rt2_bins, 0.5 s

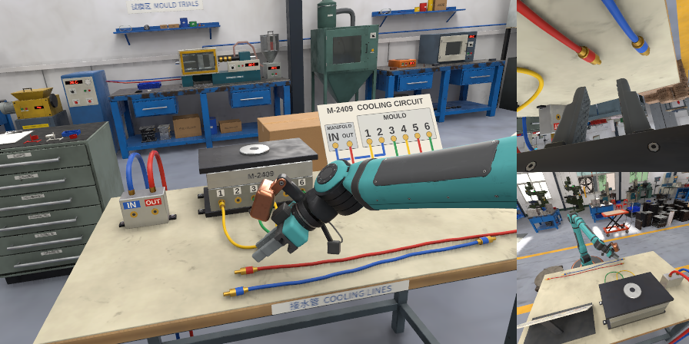R 601 302 924, 33 67 -67, -90 44 0, 30. Camera -12 447 1344, 91 -22 -36, -27 -96 -7

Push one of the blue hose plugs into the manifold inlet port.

0 115 131 127 128 128 143 185
